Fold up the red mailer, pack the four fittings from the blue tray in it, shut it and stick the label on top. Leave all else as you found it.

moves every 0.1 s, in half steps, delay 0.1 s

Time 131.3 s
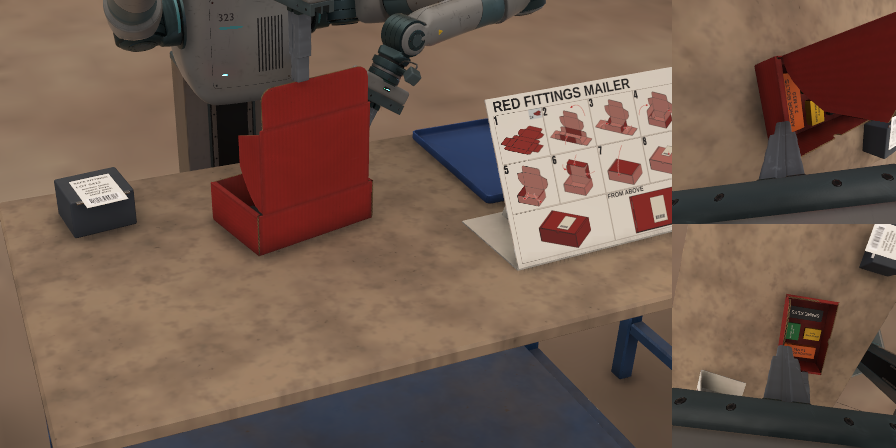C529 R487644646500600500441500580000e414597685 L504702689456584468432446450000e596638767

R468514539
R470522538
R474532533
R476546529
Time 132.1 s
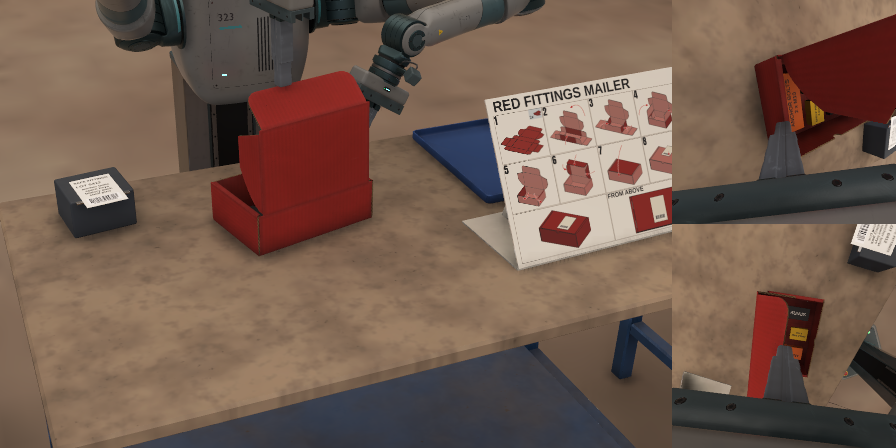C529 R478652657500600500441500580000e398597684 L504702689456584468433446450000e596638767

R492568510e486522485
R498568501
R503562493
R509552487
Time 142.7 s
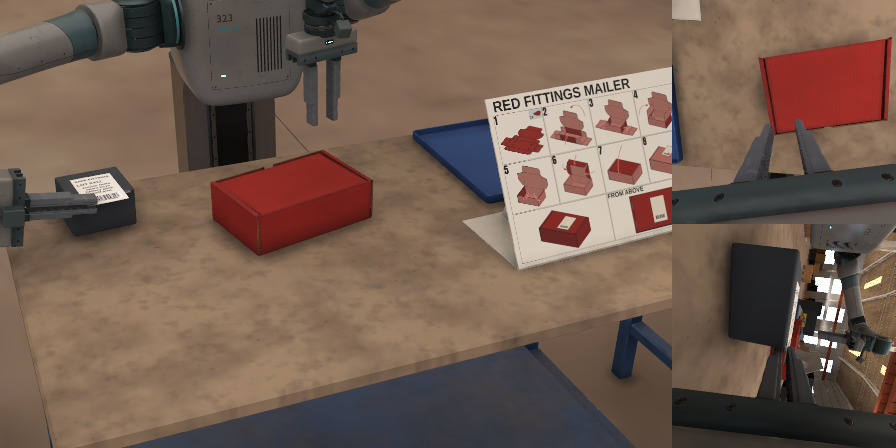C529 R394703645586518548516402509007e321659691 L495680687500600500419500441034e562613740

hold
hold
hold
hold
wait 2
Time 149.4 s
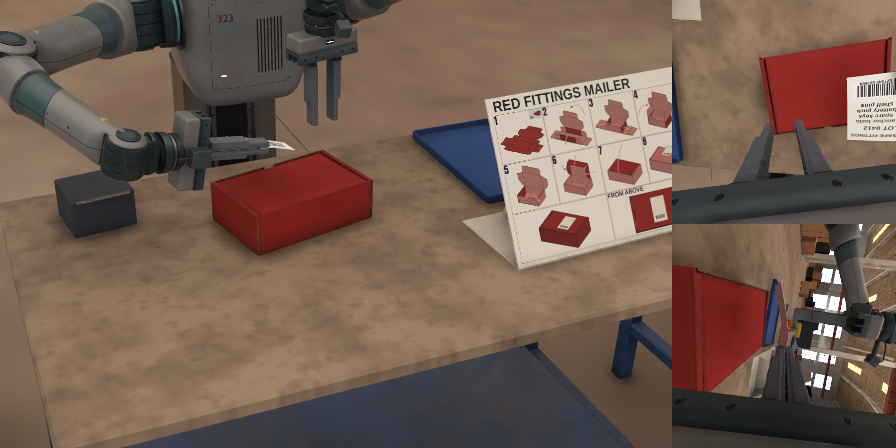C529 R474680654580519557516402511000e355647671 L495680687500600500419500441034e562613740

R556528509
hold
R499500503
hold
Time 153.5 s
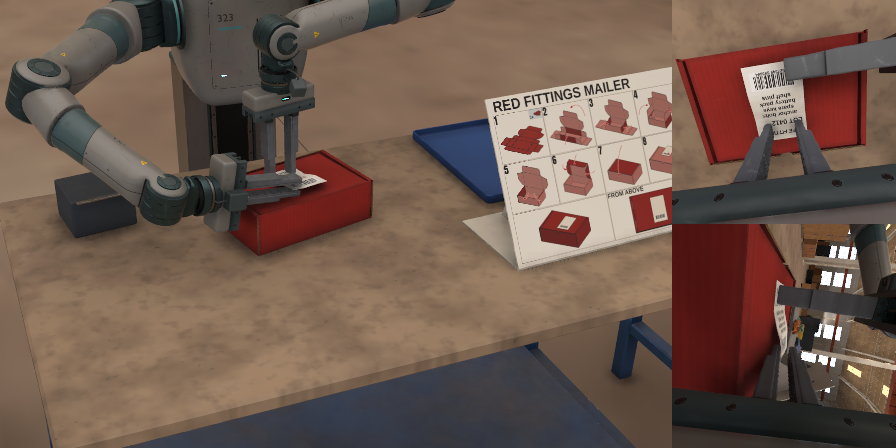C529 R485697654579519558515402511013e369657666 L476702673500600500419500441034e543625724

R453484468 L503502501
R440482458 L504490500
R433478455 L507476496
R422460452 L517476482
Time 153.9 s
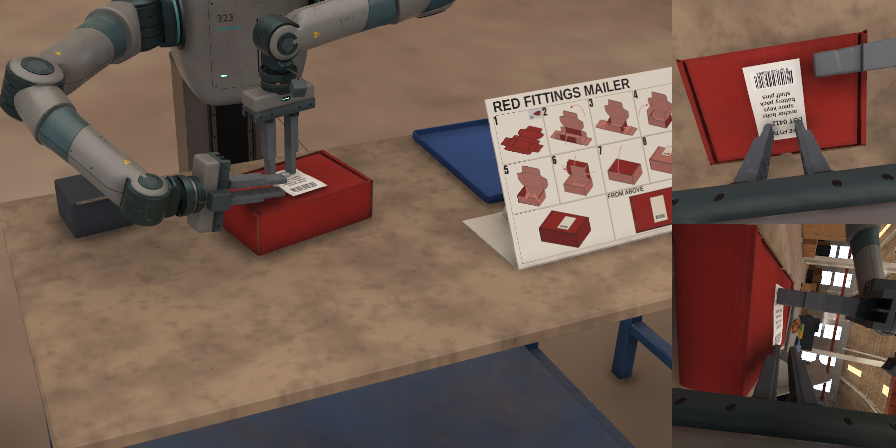C529 R477695648579519558515402511013e366657667 L476702672500600501419500441034e543625724

R412440452e478474510 L524484471
R413432456 L523510473
R424438463500500500515 L515528483
R440450472 L507528496
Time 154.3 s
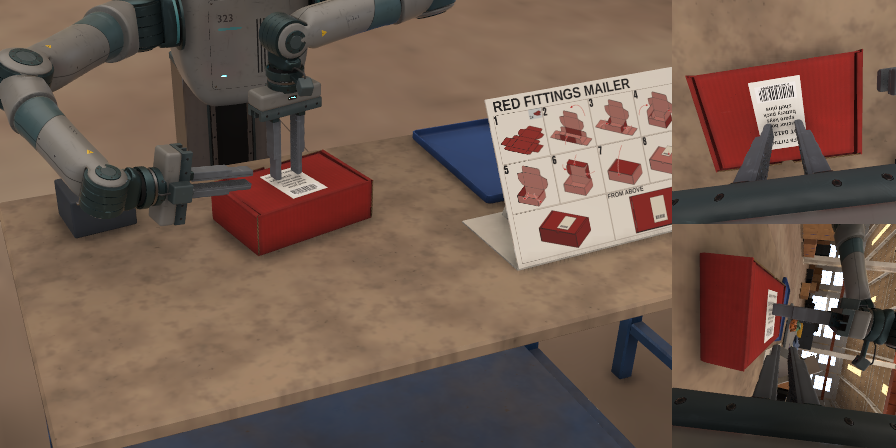C529 R463686639579519558515402511013e361653668 L479700668499600501419500441034e544626724

R449458476500500500533 L504512500
R455462479 L504492500
R457464477500500500540 L508478495e497490502
R457464477500500500540 L519476481
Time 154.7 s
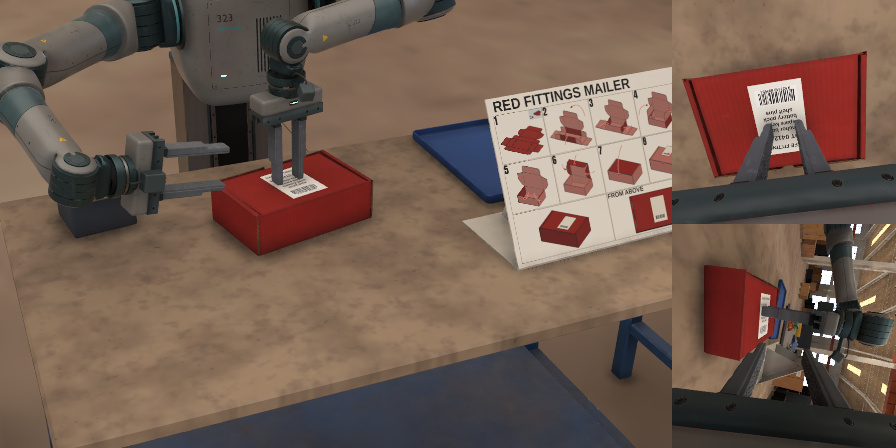C529 R453679635579519558515402511070e359651669 L480702667500600501419500441034e544627723

R458464482500500500540 L524484471
R469474489500500500532 L522510474
L514528484
R498496501 L507528496
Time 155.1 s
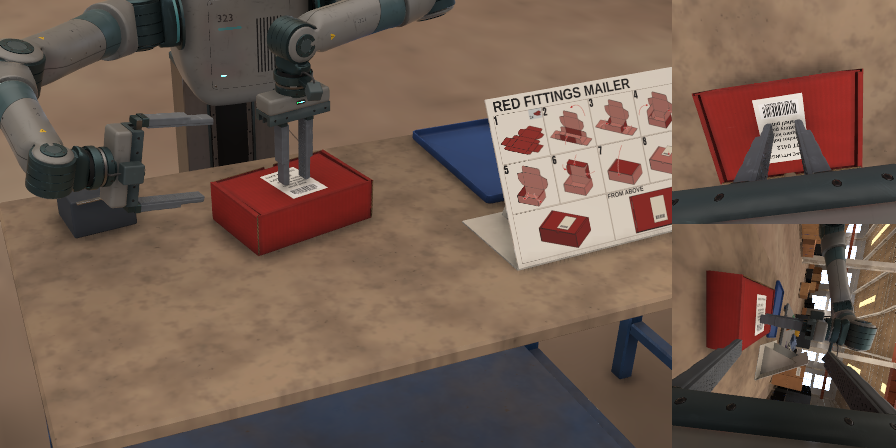C529 R447674631579519558516402511128e358649670 L483700663500600501419500441034e543627723

L504512500
L503494498
L507480493
L519478478
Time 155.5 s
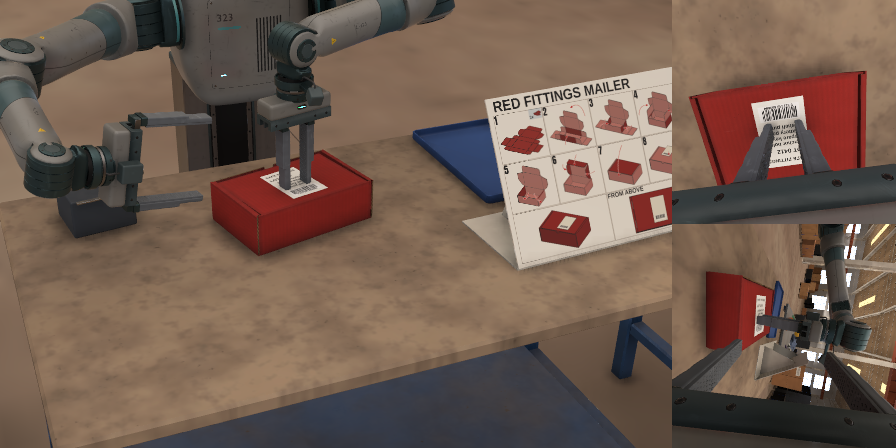C529 R447674631579519558516402511128e358649669 L483702662500600501419500441034e544628723

L527484468
L525508472e493516493
L515528483e495522492
L506528494e496518493
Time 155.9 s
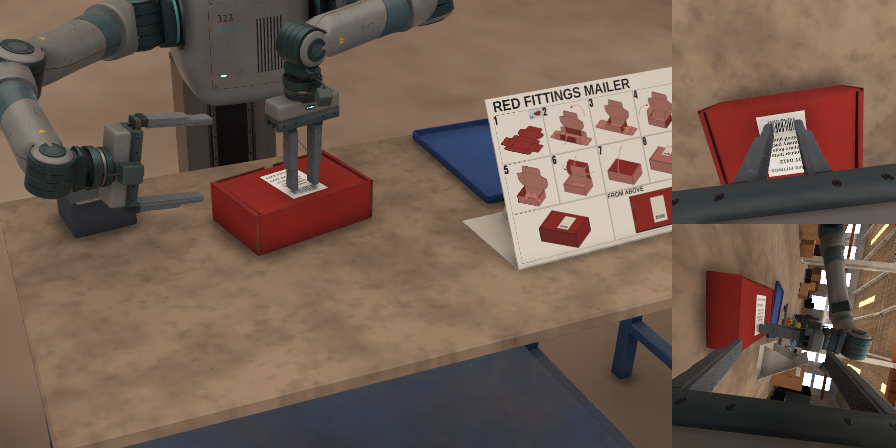C529 R447674631579519558516402511128e358649669 L487700657499600501419500441034e543629722

L502506499e495508496
L503460501e490480504
L503414501
L501394502
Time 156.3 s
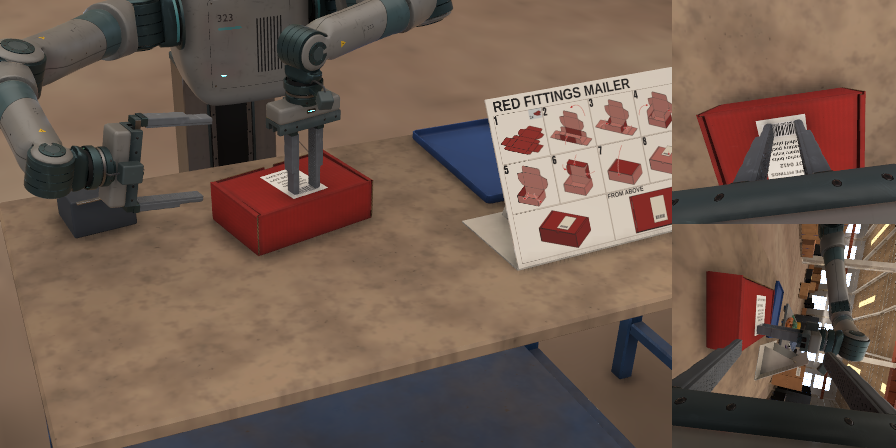C529 R447674631579519558516402511128e358650669 L488699656500600501419500441034e542629722

L499408506498500501519
L499442506
L502462503500500500540
L501470502500500500540
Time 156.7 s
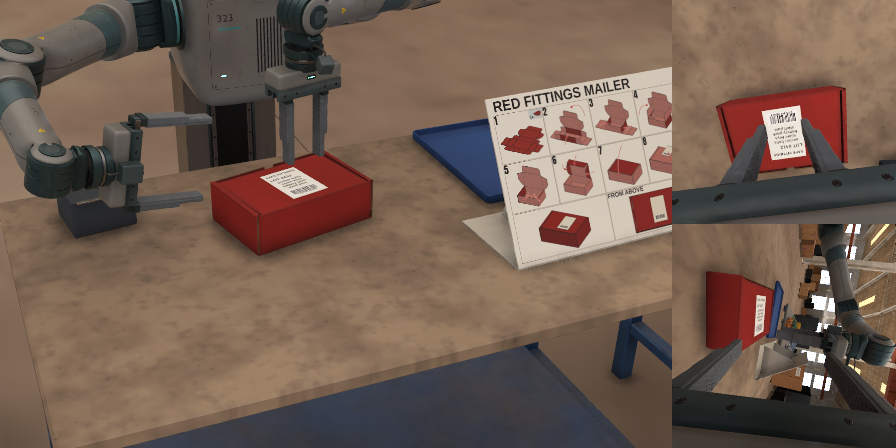C529 R447674631579519558515402511128e358649669 L487685657499600500419499441067e541621724

L501474502500500500540
L500480504500500500535
hold
hold
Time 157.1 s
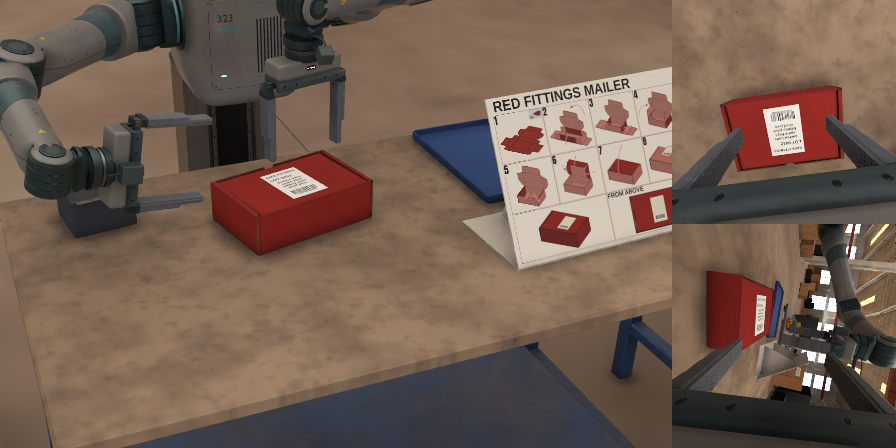C529 R447674631579519558516402511128e358650669 L487681657499600500419500441128e540620724

hold
hold
hold
hold
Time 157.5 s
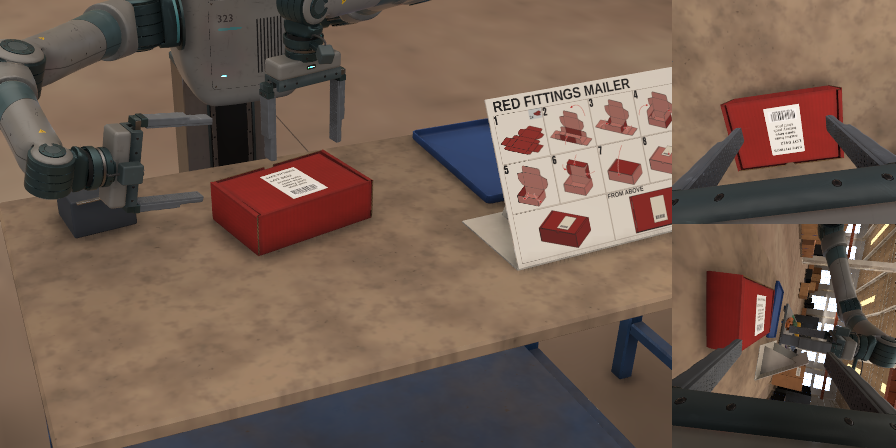C529 R447674631579519558516402511128e358649669 L487681657499600500419500441128e540619724

L502498503
hold
hold
hold
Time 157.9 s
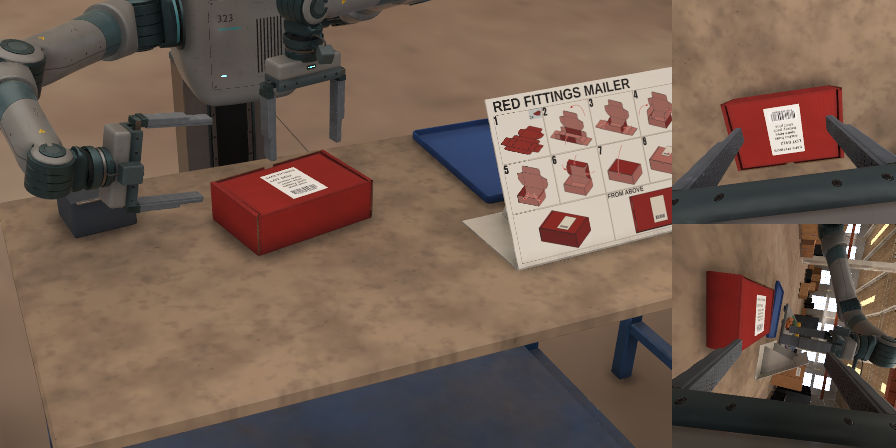C529 R447674631579519558516402511128e358649669 L487681657499600500419500441128e540619724

done
